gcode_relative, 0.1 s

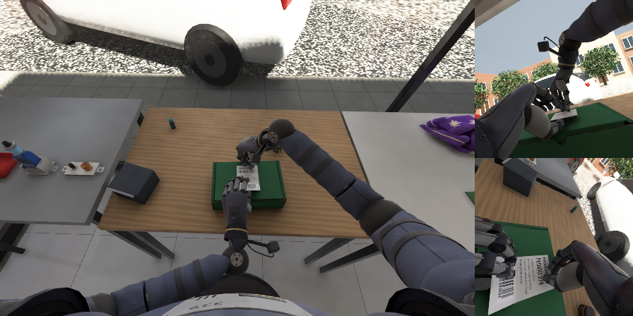R 536 -38 91, -9 -6 -99, 58 81 -10, 9, tips 20 32 125, 21 55 124, 4 57 125, -12 59 122, -27 61 109. L 430 -31 109, 81 -24 -53, -58 -23 -78, 29, tips 17 -25 124, 21 -70 125, 4 -69 125, -12 -70 121, -27 -72 110. Base. Head 0 54. Camera 121 -1 707, 58 0 -81, 0 -100 0

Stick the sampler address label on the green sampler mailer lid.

T1 G91 G1 X0.6 Y-0.5 Z2.2 A0.0 B0.0 C0.0 S11.7
T1 M100 (thumb) -1.0 0.8 0.0
T2 G91 G1 X-4.8 Y13.2 Z4.6 A0.0 B0.0 C0.0 S68.8
T2 M100 (thumb) 0.0 3.9 0.2
T2 M100 (middle) 0.3 -1.9 0.1
T2 M100 (little) 0.0 -3.1 0.1
